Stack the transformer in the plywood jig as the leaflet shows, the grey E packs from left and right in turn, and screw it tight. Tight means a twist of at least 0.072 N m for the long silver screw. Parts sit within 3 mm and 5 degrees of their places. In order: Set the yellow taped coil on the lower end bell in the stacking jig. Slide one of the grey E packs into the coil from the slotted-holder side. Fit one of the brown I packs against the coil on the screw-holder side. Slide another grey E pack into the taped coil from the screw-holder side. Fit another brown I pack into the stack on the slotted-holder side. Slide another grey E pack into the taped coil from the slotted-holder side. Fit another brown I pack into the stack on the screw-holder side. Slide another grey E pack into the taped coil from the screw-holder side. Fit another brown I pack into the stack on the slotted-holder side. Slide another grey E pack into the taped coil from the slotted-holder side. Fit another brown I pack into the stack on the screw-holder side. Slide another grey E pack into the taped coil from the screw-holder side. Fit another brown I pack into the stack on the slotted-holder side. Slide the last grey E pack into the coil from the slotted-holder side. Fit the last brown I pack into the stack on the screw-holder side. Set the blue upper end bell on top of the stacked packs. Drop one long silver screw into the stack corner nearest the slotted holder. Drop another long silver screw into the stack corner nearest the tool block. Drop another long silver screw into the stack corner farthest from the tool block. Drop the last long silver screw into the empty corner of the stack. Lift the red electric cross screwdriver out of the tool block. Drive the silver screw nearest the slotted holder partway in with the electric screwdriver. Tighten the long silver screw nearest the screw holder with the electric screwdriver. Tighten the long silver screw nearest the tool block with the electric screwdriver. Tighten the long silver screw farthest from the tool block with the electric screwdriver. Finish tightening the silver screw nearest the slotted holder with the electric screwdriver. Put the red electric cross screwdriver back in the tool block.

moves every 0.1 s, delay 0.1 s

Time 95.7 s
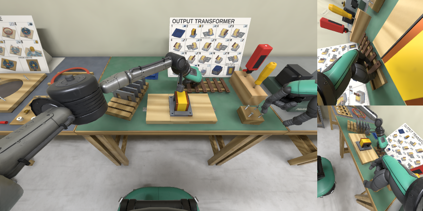C550 R586569300488599489435500576025t515519624i515575625m506543574r490540566l479539560e624513207 L544603371500591542400500499013t515473624i515433625m506456574r490460566l479461560e457549299 E500542

hold
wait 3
Lt500497500i499502500
R500500500 Lt500495500i500504500
Lt500495500
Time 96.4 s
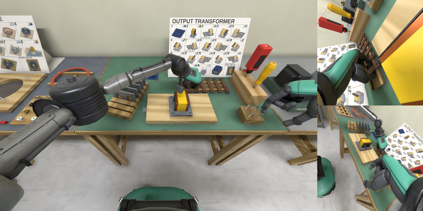C550 R586569300488599489435500576025t515519624i515575625m506543574r490540566l479539560e624513207 L544604371500591542400500499012t515472624i515434625m506456574r490460566l479461560e457549299 E500542

Lt500495500i500504500
Lt500495500i500504500
Lt500497499i500503499
Lt501491497i502510497m500500498r500500498l500500498
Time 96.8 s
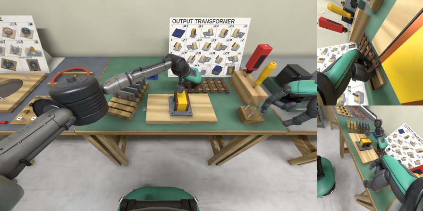C550 R586569300488599489435500576025t515519624i515575625m506543574r490540566l479539560e624513207 L544604371500591542400500499006t515468625i515437626m506456574r490460566l479461560e457549299 E500542

Lt502483494i503517494m500500497r500500497
Lt502481493i503518493m500500497l501500497
Lt502480493i503519493m500500497r500500497
Lt502481493m500500497r500500497l501499498
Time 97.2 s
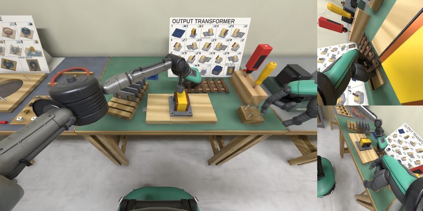C550 R586569300488599489435500576025t515519624i515575625m506543574r490540566l479539560e624513207 L544604371500591542400500499004t515467624i516439625m506456571r490460563l479461557e457549299 E500542

Lm500500497r500500497l500500498
Lm500500497r500500497l500500498
hold
R498499500500499499500 Lm500500497r500499497l500499498
R494498502499497499500
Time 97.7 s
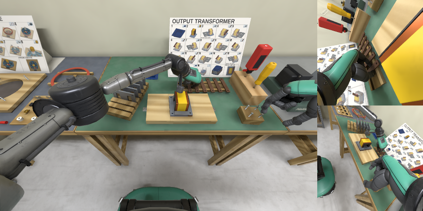C550 R586569300488599489435500576025t515519624i515575625m506543574r490540566l479539560e624513207 L544604371500591542400500499004t515466624i516439625m506456567r490460559l479460554e457549299 E500542

R489496505498495498500 Lm500500497l500499498
R484494508498492496500 Lr499499498l500499498
R479492510498490495500e508507529
R476489511498489495500e508511534 Lm500499499r500499499
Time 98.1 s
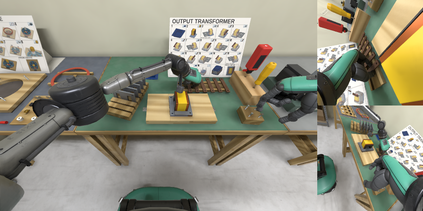C550 R580567302493599486428505569025t515519624i515575625m506543574r490540566l479539560e627516216 L544604371500591542400500499004t515466624i516439625m506456564r490458557l478459552e457549299 E500542

R474487512499490495500e507518538
R474485512500491496500e505523539
R475483512501493498500e503529538
R479481512502496499500e499532537
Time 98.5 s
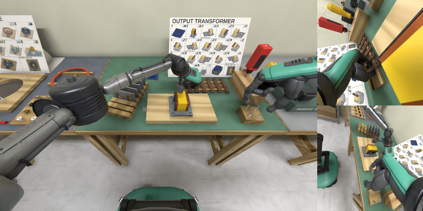C551 R570561307502599484420511558025t515519624i515575625m506543574r490540566l479539560e630525233 L544604371500591542400500499005t515466624i516439625m506455563r490458556l478458551e457549299 E500542

R484480511503500501500e496536533 Le500500500
R490481510502503503500e494538528 L500500499
R497484508501506504500e492539522
R501485507501507505500e490536518
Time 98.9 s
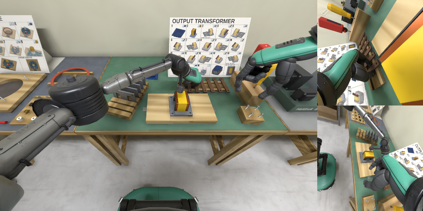C551 R564553312499599487420507560025t515519624i515575625m506543574r490540566l479539560e627541245 L544604371500591542400500499005t515466624i516439625m506455563r490458556l478458551e457549299 E500542

R505489505500508506500e489533513
R507493504500508505500e490527509
R507496502499507504500e492520506
R505497501499504502500e495513504
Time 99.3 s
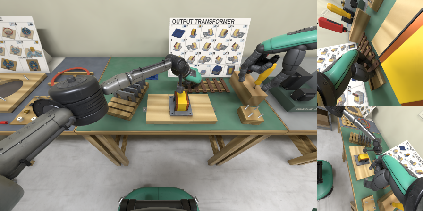C550 R565549315490599488427501569025t515519624i515575625m506543574r490540566l479539560e623553249 L544604371500591542400500499005t515466624i516439625m506455563r490458556l478458551e457549299 E500542

R502498500500502501500e497506502
R500499500
hold
hold
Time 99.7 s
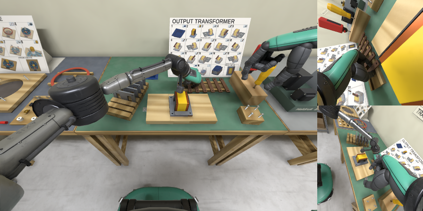C550 R566549315488598488429500571025t515519624i515575625m506543574r490540566l479539560e622555250 L544604371500591542400500499005t515466624i516438625m506455563r490458556l478458551e457549299 E500542

R500500500 L500497500
L500494500
L500487500
L499480499e494488504
